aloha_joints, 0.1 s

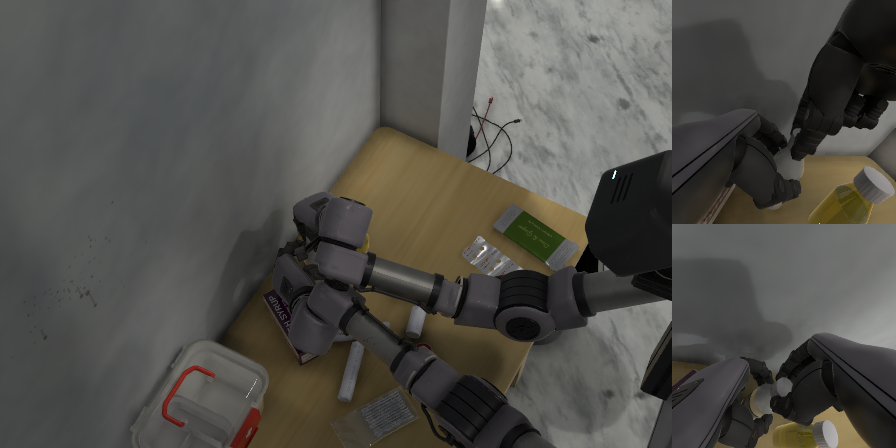R joints 51 -19 51 -39 -77 46, 713 -141 123, 0 0 -100, 83 -56 0, 19, tips 15 30 124, 22 64 125, 5 65 125, -12 43 56, -28 40 51. L joints 54 -21 30 37 -38 8, 713 -139 74, -4 -82 -57, -100 6 -1, 38, tips 15 -20 124, 23 -73 125, 5 -73 125, -12 -43 55, -28 -40 51. Torso joints 359. Base. Camera 231 619 1600, 26 -46 -85, -90 -44 -4
[0.945, -0.371, 0.531, 0.654, -0.672, 0.144, 0.39, 0.015, -0.020, 0.124, 0.023, -0.073, 0.125, 0.005, -0.073, 0.125, -0.012, -0.043, 0.055, -0.028, -0.040, 0.051, 0.892, -0.333, 0.881, -0.677, -1.342, 0.807, 0.20, 0.015, 0.030, 0.124, 0.022, 0.064, 0.125, 0.005, 0.065, 0.125, -0.012, 0.043, 0.056, -0.028, 0.040, 0.051, 0.359, 0.000, 0.000, 0.000]

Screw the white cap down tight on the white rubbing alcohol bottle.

[0.940, -0.371, 0.533, 0.650, -0.673, 0.148, 0.24, 0.018, -0.055, 0.113, 0.022, -0.054, 0.120, 0.005, -0.056, 0.120, -0.012, -0.043, 0.055, -0.027, -0.040, 0.051, 0.888, -0.333, 0.891, -0.674, -1.343, 0.800, 0.04, 0.016, 0.039, 0.121, 0.021, 0.059, 0.124, 0.005, 0.060, 0.124, -0.012, 0.044, 0.056, -0.027, 0.039, 0.051, 0.359, 0.000, 0.000, 0.000]
